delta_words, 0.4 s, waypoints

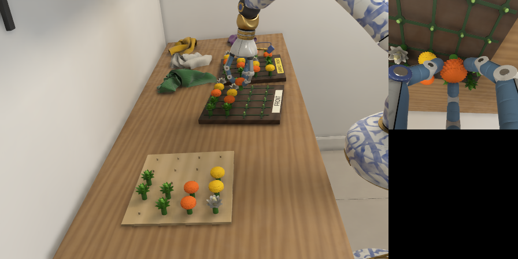R 102 540 1409, -18 98 -1, -49 -9 -86, 32, tips 0 -23 147, 21 13 147, -21 12 147. Base. Camera 663, -5 45 89, 99 11 0

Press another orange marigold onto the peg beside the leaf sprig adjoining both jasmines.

R right 45 down 6 away 118 cw 1 close 15t500509496i489493495m511494495 B500500500
